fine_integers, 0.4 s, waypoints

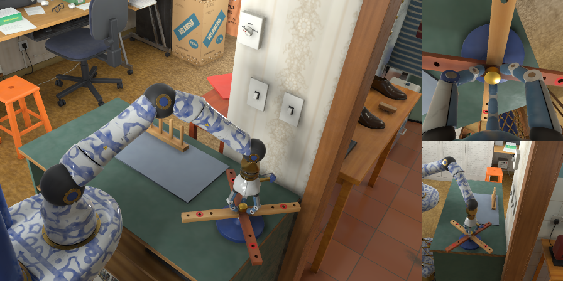R 523 -296 91, 0 1 -100, -90 -43 -1, 34, tips 0 -25 146, 23 10 146, -20 13 146. Base. Camera -348 -728 1114, 65 44 -61, 61 -79 8
52345,-29565,9059,-26521,16681,51,3352,0,-2521,14627,2299,1005,14582,-2027,1281,14571,0,0,0

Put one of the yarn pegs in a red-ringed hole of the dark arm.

52346,-29507,9394,-26517,16686,57,3834,0,-2586,14635,2288,1322,14606,-2207,1268,14620,2,-2,0
